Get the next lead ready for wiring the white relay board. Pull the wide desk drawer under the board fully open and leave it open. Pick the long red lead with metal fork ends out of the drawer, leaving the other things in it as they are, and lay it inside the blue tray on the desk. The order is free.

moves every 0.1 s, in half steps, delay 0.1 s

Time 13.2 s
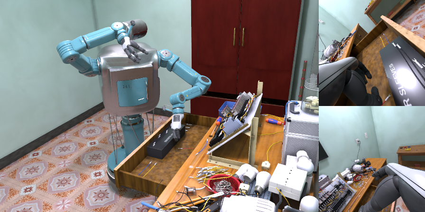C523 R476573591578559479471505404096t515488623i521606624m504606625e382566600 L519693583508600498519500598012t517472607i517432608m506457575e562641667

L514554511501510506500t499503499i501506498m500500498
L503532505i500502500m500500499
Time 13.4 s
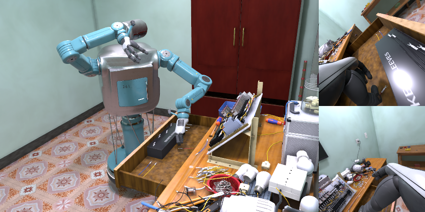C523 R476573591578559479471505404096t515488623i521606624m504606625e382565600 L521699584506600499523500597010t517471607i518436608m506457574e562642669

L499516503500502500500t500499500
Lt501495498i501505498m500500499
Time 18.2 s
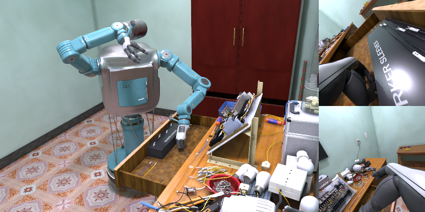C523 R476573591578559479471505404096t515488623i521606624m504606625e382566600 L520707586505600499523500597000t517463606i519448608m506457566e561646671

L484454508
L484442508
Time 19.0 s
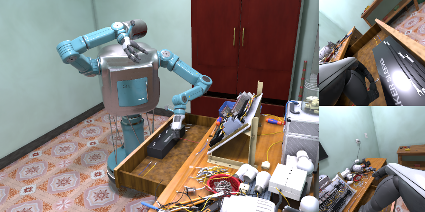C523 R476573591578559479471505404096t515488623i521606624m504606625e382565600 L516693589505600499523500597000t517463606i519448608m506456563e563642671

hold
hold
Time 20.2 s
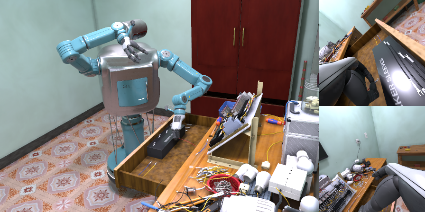C523 R476573591578559479471505404096t515488623i521606624m504606625e382565600 L516693589505600499523500597000t517463606i519448608m506456563e563642671

L503482505494500501500
L504462509487502500500
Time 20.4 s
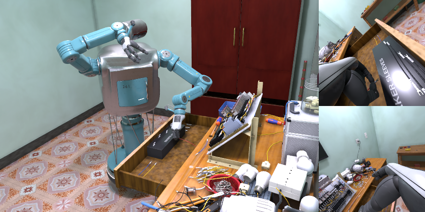C523 R476573591578559479471505404096t515488623i521606624m504606625e382566600 L516693589505600498523501597000t517463606i519448608m506456563e564642671

L508438516478502500500
L511418522471502501500
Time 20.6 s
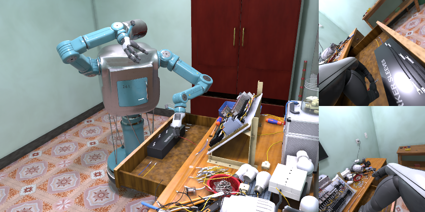C523 R476573591578559479471505404096t515488623i521606624m504606625e382566600 L516688590505600492523507597000t517463606i519448608m506456563e566640675

L520406526470504499500e539460552
L528404531473504500500e541448556
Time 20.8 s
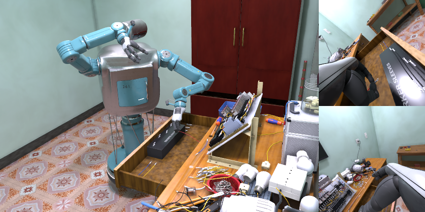C523 R476573591578559479471505404096t515488623i521606624m504606625e382566600 L518678592505598481524518595000t517463606i519448608m506456563e570636681

L541408533481504498500e539438561
L553416539491504495500
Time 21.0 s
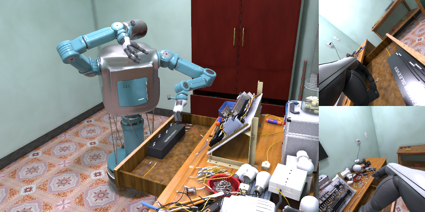C523 R476573591578559480471505404096t515488623i521606624m504606625e382566600 L521668595505596472526526593000t517463606i519448608m506456563e575630687

L564426540499504494500
L571434541504504494500
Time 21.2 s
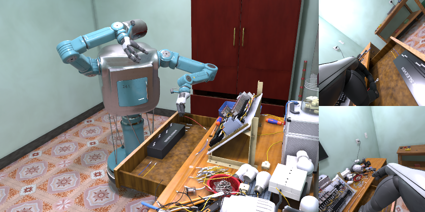C523 R476573591578559479471505404096t515488623i521606624m504606625e382565600 L527659599507595469528528592000t518463606i519448608m506456563e578622694

L575438543505504493500
L577442547504504489500
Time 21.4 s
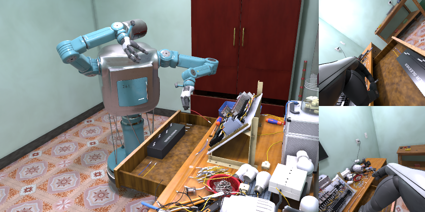C523 R476573591578559480471505404096t515488623i521606624m504606625e382565600 L535652603509595471530526592000t518462606i519448608m506456563e580614702

L577446549502506486500
L580450550498506483500
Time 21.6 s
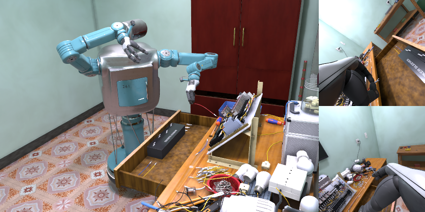C523 R476573591578559479471505404096t515488623i521606624m504606625e382565600 L543646609513595471532524592000t518462606i519448608m506456563e580607710

L583456551495506480500
L585466550491506478500
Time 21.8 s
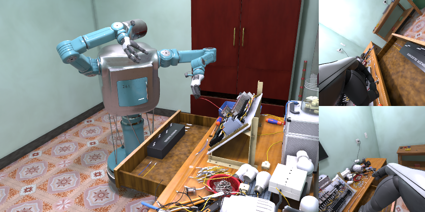C523 R476573591578559480471505404096t515488623i521606624m504606625e382565600 L550642613517594470535523591000t518462606i519448608m506456563e579603715

L586478544492506475500e470448575
L588488539494504474500e472464556
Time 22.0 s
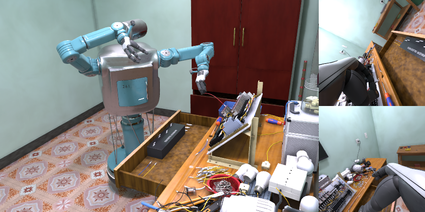C523 R476573591578559479471505404096t515488623i521606624m504606625e382565600 L561637619525591466540522589000t518462606i519448608m506456563e574594728

L588498530495504476500
L588506526497504477500
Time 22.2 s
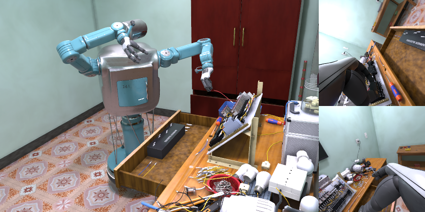C523 R476573591578559480471505404096t515488623i521606624m504606625e382565600 L571636623533587464543520588000t518462606i519448608m506456563e572591733

L587512522499502476500
L585516518499502476500
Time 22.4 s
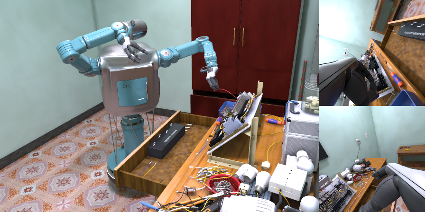C523 R476573591578559479471505404096t515488623i521606624m504606625e382565600 L581637625539584462546518587000t518462606i519448608m506456563e571590734

L579516517498502479500
L574516515499502480500
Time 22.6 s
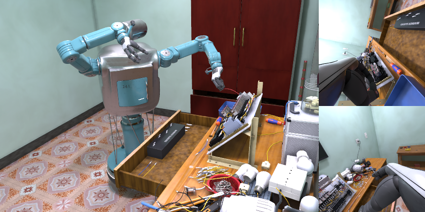C523 R476573591578559479471505404096t515488623i521606624m504606625e382565600 L590639627546580462548514587000t518462606i519448608m506456563e570590735

L559512511499500485500
L539508507499500489500
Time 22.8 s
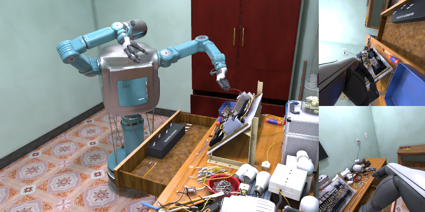C523 R476573591578559479471505404096t515488623i521606624m504606625e382565600 L597640628551577461549511586000t518462606i519448608m506456563e571590735

L520504504
L507502501501500497500
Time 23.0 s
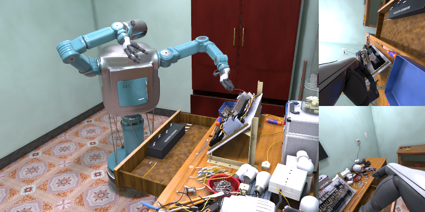C523 R476573591578559479471505404096t515488623i521606624m504606625e382565600 L601641629553575461550510586000t518462606i519448608m506456563e571591735

hold
L498500501
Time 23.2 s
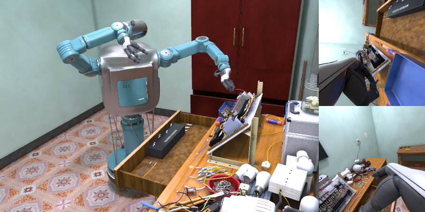C523 R476573591578559479471505404096t515488623i521606624m504606625e382565600 L601641629554575461550510586000t518462606i519448608m506456563e571591735

hold
hold
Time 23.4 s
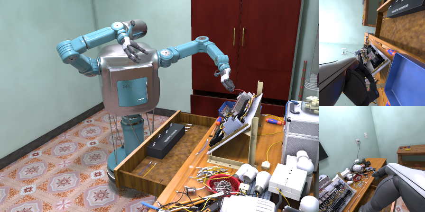C523 R476573591578559479471505404096t515488623i521606624m504606625e382565600 L601641629554575461550510586000t518462606i519448608m506456563e571591735

hold
hold
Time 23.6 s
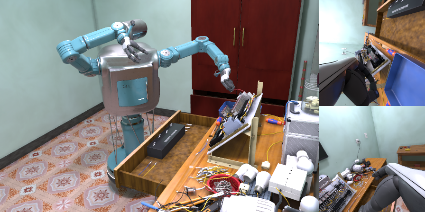C523 R476573591578559479471505404096t515488623i521606624m504606625e382565600 L601641629554575461550510586000t518462606i519448608m506456563e571591735

hold
hold
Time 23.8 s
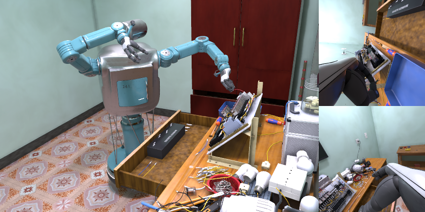C523 R476573591578559479471505404096t515488623i521606624m504606625e382565600 L601641629554575461550510586000t518462606i519448608m506456563e571591735

hold
hold
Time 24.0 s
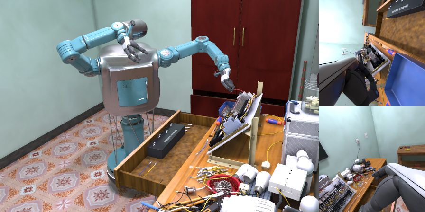C523 R476573591578559479471505404096t515488623i521606624m504606625e382565600 L601641629554575461550510586000t518462606i519448608m506456563e571591735

hold
hold
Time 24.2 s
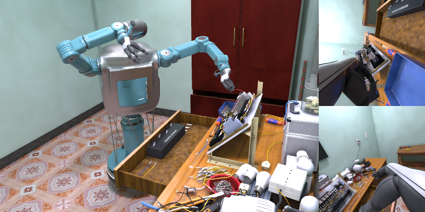C523 R476573591578559479471505404096t515488623i521606624m504606625e382565600 L601641629554575461550510586000t518462606i519448608m506456563e571591735

hold
hold
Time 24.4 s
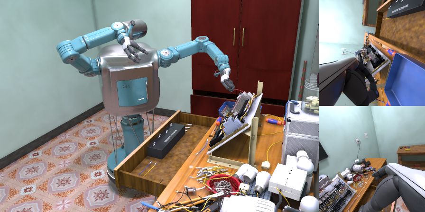C523 R476573591578559479471505404096t515488623i521606624m504606625e382565600 L601641629554575461550510586000t518462606i519448608m506456563e571591735

hold
hold
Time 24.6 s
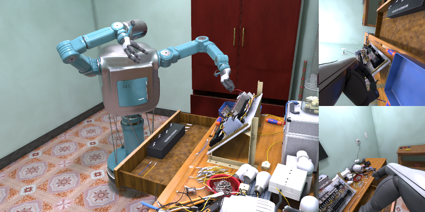C523 R476573591578559479471505404096t515488623i521606624m504606625e382565600 L601641629554575461550510586000t518462606i519448608m506456563e571591735

hold
hold
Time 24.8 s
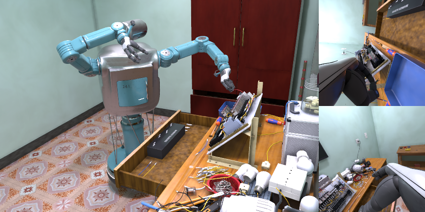C523 R476573591578559479471505404096t515488623i521606624m504606625e382565600 L601641629554575461550510586000t518462606i519448608m506456563e571591735

hold
hold
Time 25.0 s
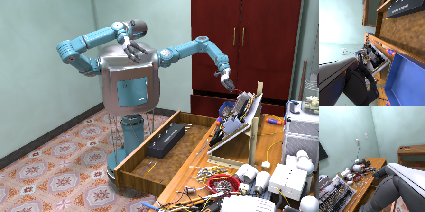C523 R476573591578559479471505404096t515488623i521606624m504606625e382565600 L601641629554575461550510586000t518462606i519448608m506456563e571591735

hold
hold
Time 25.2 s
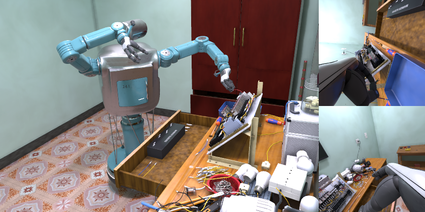C523 R476573591578559479471505404096t515488623i521606624m504606625e382565600 L601641629554575461550510586000t518462606i519448608m506456563e571591735

hold
hold
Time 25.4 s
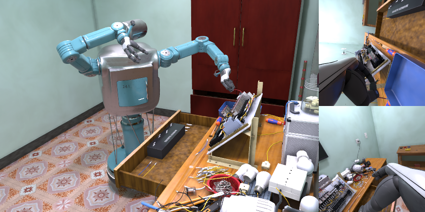C523 R476573591578559479471505404096t515488623i521606624m504606625e382565600 L601641629554575461550510586000t518462606i519448608m506456563e571591735

hold
hold
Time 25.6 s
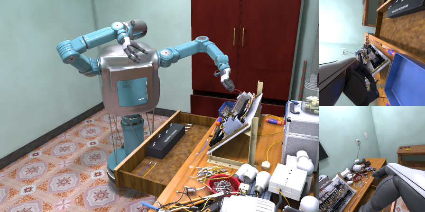C523 R476573591578559479471505404096t515488623i521606624m504606625e382565600 L601641629554575461550510586000t518462606i519448608m506456563e571591735

hold
hold
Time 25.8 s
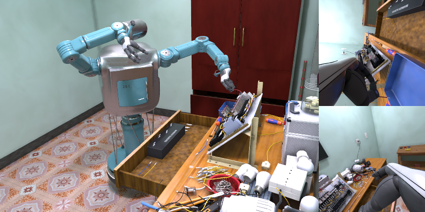C523 R476573591578559479471505404096t515488623i521606624m504606625e382565600 L601641629554575461550510586000t518462606i519448608m506456563e571591735

hold
hold
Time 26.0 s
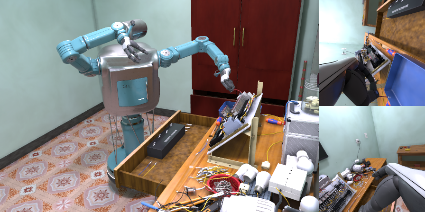C523 R476573591578559479471505404096t515488623i521606624m504606625e382565600 L601641629554575461550510586000t518462606i519448608m506456563e571591735

hold
hold
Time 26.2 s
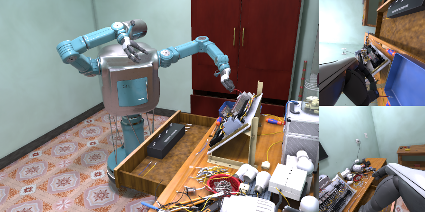C523 R476573591578559479471505404096t515488623i521606624m504606625e382565600 L601641629554575461550510586000t518462606i519448608m506456563e571591735

hold
hold
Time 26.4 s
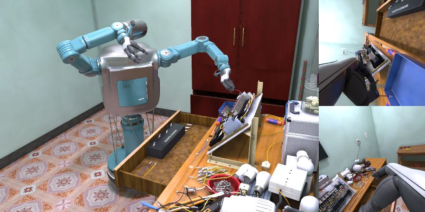C523 R476573591578559479471505404096t515488623i521606624m504606625e382565600 L601641629554575461550510586000t518462606i519448608m506456563e571591735

hold
hold
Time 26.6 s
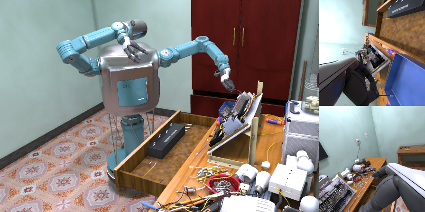C523 R476573591578559479471505404096t515488623i521606624m504606625e382565600 L601641629554575461550510586000t518462606i519448608m506456563e571591735

hold
hold
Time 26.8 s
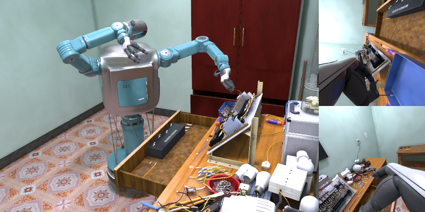C523 R476573591578559479471505404096t515488623i521606624m504606625e382565600 L601641629554575461550510586000t518462606i519448608m506456563e571591735

hold
hold
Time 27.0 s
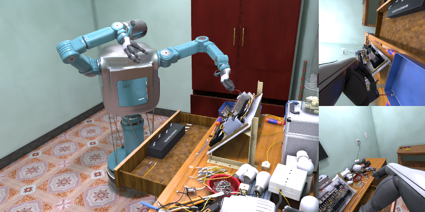C523 R476573591578559479471505404096t515488623i521606624m504606625e382565600 L601641629554575461550510586000t518462606i519448608m506456563e571591735

hold
hold
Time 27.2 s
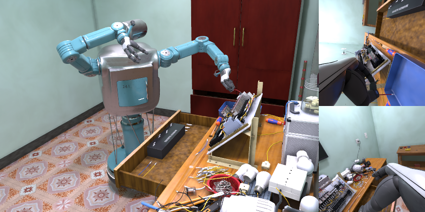C523 R476573591578559479471505404096t515488623i521606624m504606625e382565600 L601641629554575461550510586000t518462606i519448608m506456563e571591735

hold
hold
